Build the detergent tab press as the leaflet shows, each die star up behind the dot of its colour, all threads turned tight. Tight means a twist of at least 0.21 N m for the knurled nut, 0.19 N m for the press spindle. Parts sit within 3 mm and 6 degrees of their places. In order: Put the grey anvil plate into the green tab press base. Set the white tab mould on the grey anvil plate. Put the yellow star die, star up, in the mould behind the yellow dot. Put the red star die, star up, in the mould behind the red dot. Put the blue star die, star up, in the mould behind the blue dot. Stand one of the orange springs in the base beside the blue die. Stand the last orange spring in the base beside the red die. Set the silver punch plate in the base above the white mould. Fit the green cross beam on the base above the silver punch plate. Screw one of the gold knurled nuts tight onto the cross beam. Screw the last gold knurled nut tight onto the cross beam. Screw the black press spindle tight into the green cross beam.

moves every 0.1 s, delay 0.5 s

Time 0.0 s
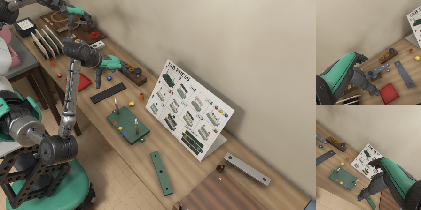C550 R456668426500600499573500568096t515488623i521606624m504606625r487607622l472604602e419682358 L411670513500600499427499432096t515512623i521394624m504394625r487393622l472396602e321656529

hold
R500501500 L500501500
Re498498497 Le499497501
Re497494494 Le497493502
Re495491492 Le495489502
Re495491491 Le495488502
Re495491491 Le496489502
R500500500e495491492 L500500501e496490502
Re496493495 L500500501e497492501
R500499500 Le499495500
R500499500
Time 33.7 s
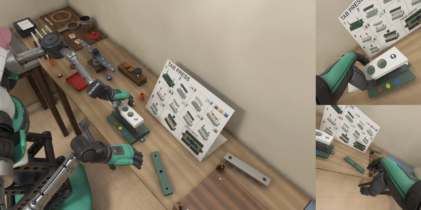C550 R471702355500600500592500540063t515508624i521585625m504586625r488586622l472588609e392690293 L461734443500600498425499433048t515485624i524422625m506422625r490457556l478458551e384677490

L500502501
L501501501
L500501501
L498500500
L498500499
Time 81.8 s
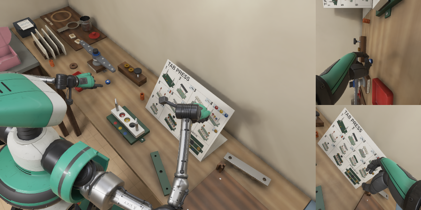C550 R534702398500600500553500585038t515520624i523573625m506573625r490540566l479539559e506688301 L407748498488577563402500481000t533422595i529390621m505460564r490463559l478462555e307693457

L509511528
R500500500 L509512529
L509511529
L508511527
L505512521
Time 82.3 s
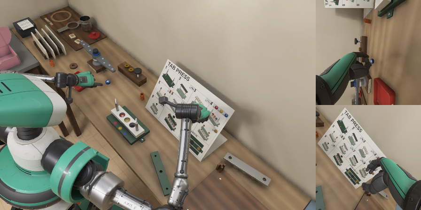C550 R534701397500600500553500585038t515520624i523573625m506573625r490540566l479539559e506688301 L408749501488577563402500481000t533422595i529390621m505460564r490463559l478462555e309692459

L501511514
L499510506
L500509501
L500506500
hold
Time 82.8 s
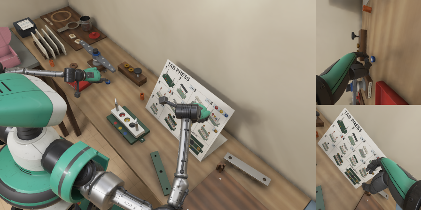C550 R534701397500600500553500585038t515520624i523573625m506573625r490540566l479539559e506688301 L413755516488577563402500481000t533422595i529390621m505460564r490463559l478462555e317694463

hold
hold
L497502493i502501500
L494502487i502502500
L492501485i503502501
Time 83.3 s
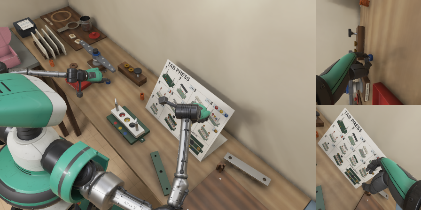C550 R534701397500600500553500585038t515520624i523573625m506573625r490540566l479539559e506688301 L413759518488577563402501481000t533422595i527389621m505460564r490463559l478462555e317696463

L492501485i503503501
L492501484
L492502484
L492502485i503503501
L493500485
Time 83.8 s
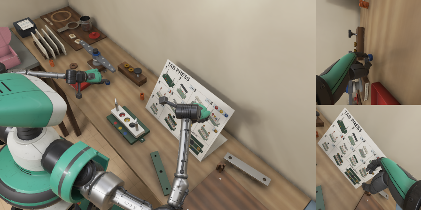C550 R534702397500600500553500585038t515520624i523573625m506573625r490540566l479539559e506688301 L412760515489577563402501481000t533422595i527389620m505460564r490463559l478462555e315696462

L496494488e494494497
L499487491
L502482489i500501500
L502481486i498499500
L501480490i498498500
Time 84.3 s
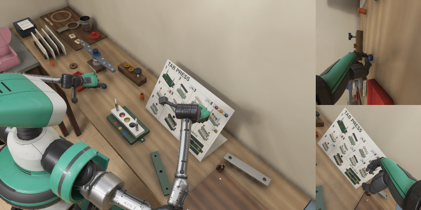C550 R534701397500600500553500585038t515520624i523573625m506573625r490540566l479539559e506688301 L408759507489577563402501481000t533422595i528389621m505460564r490463559l478462555e310696459

L500481496
L500488499
hold
hold
hold
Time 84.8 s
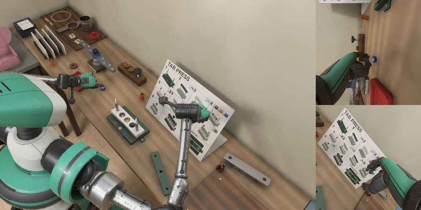C550 R534702397500600500553500585038t515520624i523573625m506573625r490540566l479539559e506688301 L408752501488577563402500481000t533422595i530391622m505460564r490463559l478462555e308693458

Lt500502502m500500501
Lt499515515i498501501m500502512r500499500
Lt493546531i497502502m500490541r500499501l500500501
Lt487572527i496504502m500459556r500499503l501500502
Lt487566514i497504502m502435545r500498506l501499503
Lt488547499i498502501m501445519l501500502
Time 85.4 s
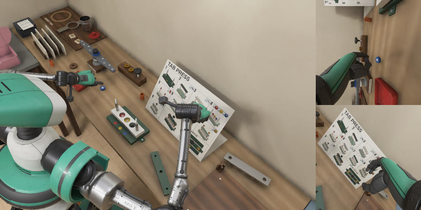C550 R534701397500600500553500585038t515520624i523573625m506573625r490540566l479539559e506688301 L408748501488577563402500481000t533423595i529390622m505460564r490463559l478462555e308692458

Lt493524496m500471502
Lm500490499l500500501
Lr500499501
L500492500498500500500t500492501i500505501m500506500l500499502
L500480501494500499500t500485502i500511501m500512500r500500501
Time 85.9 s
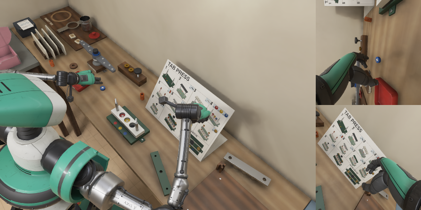C550 R534701397500600500553500585038t515520624i523573625m506573625r490540566l479539559e506688301 L408748501488577563402500481088t519502626i524394624m507404627r490461564l479462557e308692458

L501477503489500498500i500512501m500511500
L505485504484500497500i500512500m500511500
L509495506482500496500t500496500i500511500m500512500
L512505507482500496500i500511500m500512500
L514514507482500496500t500499498i500511500m500511500
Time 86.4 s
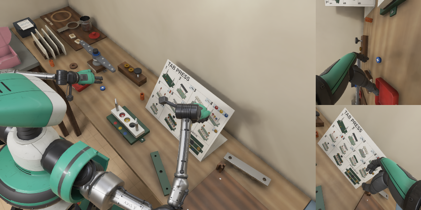C550 R534701398500600500553500585038t515520624i523573625m506573625r490540566l479539559e506688301 L408744501488579560402500481090t515505624i524400625m506401626r490460566l478461559e307691458

L515519507482500496500t500493499i500504500m500505500e519500511
L514520508482500496500t500489500i500504500m500504500
L514520508482500496500t500499500i500501500m500501500
L513519507484500497500t500497500i500505499m500504499r500500499l501500499
L510514505488500497500i500501500m500501500r500500499l501500500
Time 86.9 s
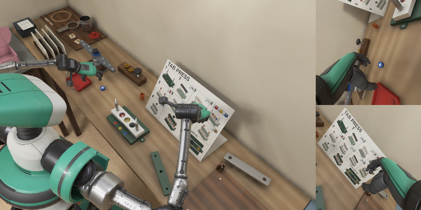C550 R534701397500600500553500585038t515520624i523573625m506573625r490540566l479539559e506688301 L413744503494594532402500481061t515495625i524419626m506419626r490460566l478461560e312690461

L506509503492500498500t500495500r499500500
Lt500498500i500500501m500501500r500500501
Lt500493499i500503499m500503499r500500499l500500499
L500499500t500499500i500501500m500500499r500499500l500499500
Lt500499500i500499500m500498500r500499500l500500501
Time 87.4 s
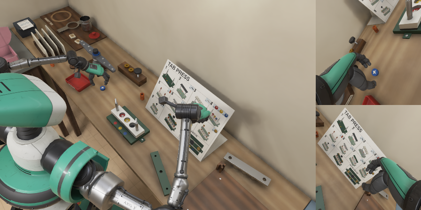C550 R534702398500600500553500585038t515520624i523573625m506573625r490540566l479539559e506688301 L421754506499600503402500481049t515488624i524424625m506424625r490460566l479461559e322692466

L500504501r500500501l500500501
L501512502
L501517502501500500500
L501515500
L500512500
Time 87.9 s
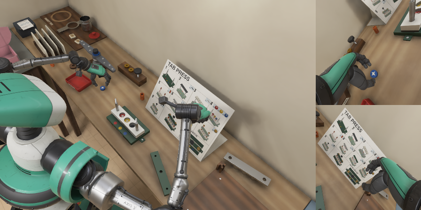C550 R534701397500600500553500585038t515520624i523573625m506573625r490540566l479539559e506688301 L421755506500600500402500481044t515483624i524424626m506424625r490459566l479461560e324693466

L500509500
L499506500
L499503500
Li500499500
hold
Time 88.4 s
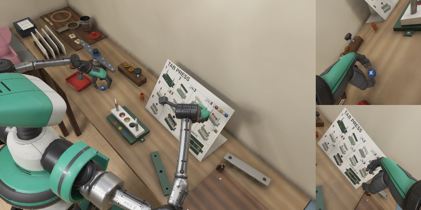C550 R534701398500600500553500585038t515520624i523573625m506573625r490540566l479539559e506688301 L422762506500600500402500481045t515483624i524424626m506423625r490460567l479461560e325696466

hold
L499500500
L499498500t500497500i500503500m500502500
L500497500t500495500i500505500m500505500
Li500505500
Lt500496500i500505500m500505500
Lt500496500i500505500m500505500
Li500505500m500505500
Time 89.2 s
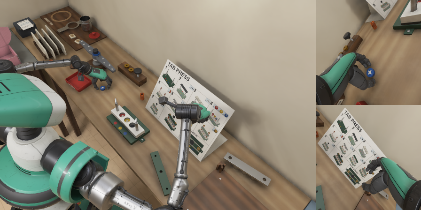C550 R534702397500600500553500585038t515520624i523573625m506573625r490540566l479539559e506688301 L422763506500600500402500481045t515483624i524423625m506423625r490460567l479461560e325696466

Lt500496500i500505500m500505500
Lt500496500i500505500m500505500
Lt500496500i500506500m500505500
Lt500501500i500500499m500502500
Lt500494499i499503499m500501499r500500499l500500499
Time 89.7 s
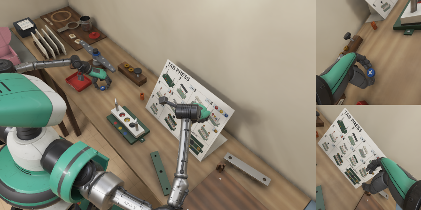C550 R534701397500600500553500585038t515520624i523573625m506573625r490540566l479539559e506688301 L422762506500600501402500481030t515477624i524432625m506431625r490460567l479461560e325696466

Lt501488497i499505498m500503498r500500497l501500497
Lt501483496i499507498m500505498
Lt501485496i499508498r500500497l501500497
Lm500507498r500500497l501500497
Lr500500497
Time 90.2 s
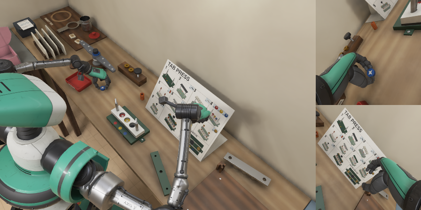C550 R534701397500600500553500585038t515520624i523573625m506573625r490540566l479539559e506688301 L422762506500600501402500481025t515476625i524435625m506436625r490460567l479461560e325696466

Lt502486497r500500497l500500498
L500498500r500500497l500500498
L500487500500499500500
L502475499500498500500r500499497l500499498e497489500
L516471493500496500500e508486504
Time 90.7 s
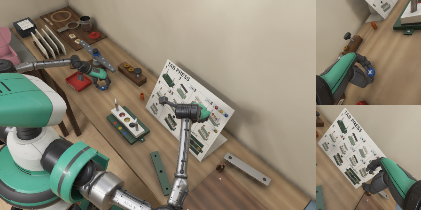C550 R534701397500600500553500585038t515520624i523573625m506573625r490540566l479539559e506688301 L422762506500600501402500481022t515473624i524436625m507436625r490460562l479461555e325696466

L532473486500494500500
L543477483500493500500
L546484481500493500500r499499499l500499499
L547488481500493500500e536490507
L547490480500492500500
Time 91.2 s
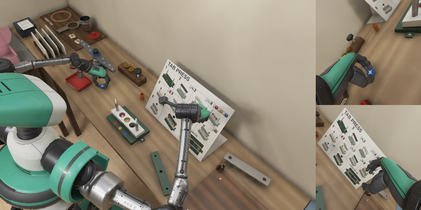C550 R534702398500600500553500585038t515520624i523573625m506573625r490540566l479539559e506688301 L423755506500600501402500479023t515473624i524436625m507436625r490460558l479460552e325692467

L545490476500492500500r500498499l500499500
L541491471500492499500
L536492465501492499500e532491499
L531494459501492500500e530489497
L524495454500492500500
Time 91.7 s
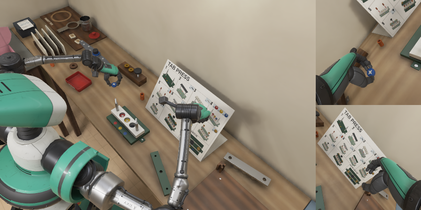C550 R534701398500600500553500585038t515520624i523573625m506573625r490540566l479539559e506688301 L446746496500600500406500466023t515473624i524436625m507436625r490459556l478459551e344687471

L517497452500492499500
L510499450500492499500
L505499449500493500500e520493495
L502500448500493500500e521492494
L501501448500493500500
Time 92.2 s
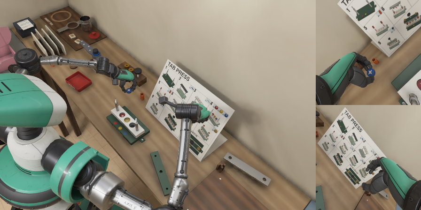C550 R534701398500600500553500585038t515520624i523573625m506573625r490540566l479539559e506688301 L466742478500600501412500453023t515473624i524436625m507436625r490457556l478458551e361683470

L500502448499493500500
L500504452499493500500
L500510465t503485496
L500514480500498500500e516503493
L500510492
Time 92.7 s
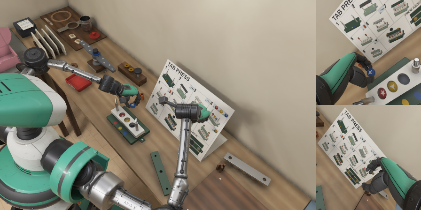C550 R534702397500600500553500585038t515520624i523573625m506573625r490540566l479539559e506688301 L470741450501600501419501441023t515473624i524436625m507436625r490457556l478458551e372680467

hold
L500500501
hold
L499501501
L499505503
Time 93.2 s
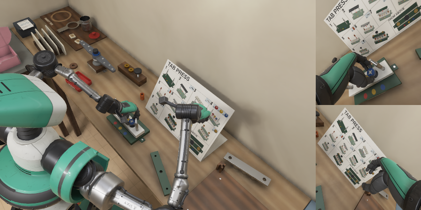C550 R534702397500600500553500585038t515520624i523573625m506573625r490540566l479539559e506688301 L470746432500600501424501434022t516473624i524436626m507436625r490457556l478458551e381682463

L499510505
L500511504
L500509502
L500505500t500486496
hold
hold
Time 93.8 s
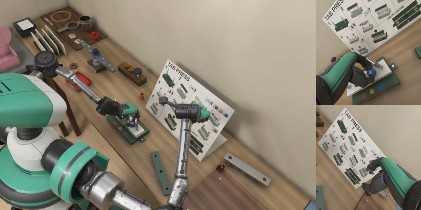C550 R534701397500600500553500585038t515520624i523573625m506573625r490540566l479539559e506688301 L470748432501600500424501435022t516473624i524436626m507436625r490457556l478458551e380683464

hold
Lt501493499i499504499m500503499
Lt501500500i500499500m500501500
Lt500501500m500499500
Lt500502500i500499500m500498500
